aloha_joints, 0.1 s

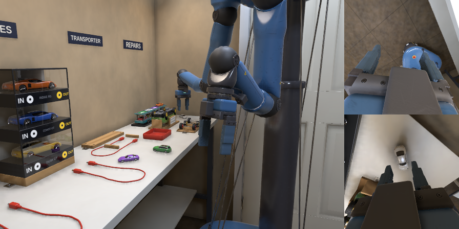R joints 74 16 89 0 -105 2, 207 -651 65, 0 0 -100, -97 -24 0, 46. L joints 41 -9 133 0 -114 -24, 312 413 144, 13 11 -98, 29 -96 -7, 94. Torso joints 717. Base. Camera 508 1064 356, -13 -97 -19, -99 13 -1
[0.707, -0.155, 2.316, 0.002, -1.984, -0.421, 1.00, 1.285, 0.280, 1.549, -0.002, -1.825, 0.038, 0.49, 0.717, 0.000, 0.000, 0.000]

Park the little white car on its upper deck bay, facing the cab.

[0.707, -0.155, 2.317, 0.001, -1.984, -0.420, 1.00, 1.289, 0.279, 1.501, 0.000, -1.780, 0.017, 0.49, 0.717, 0.000, 0.000, 0.000]
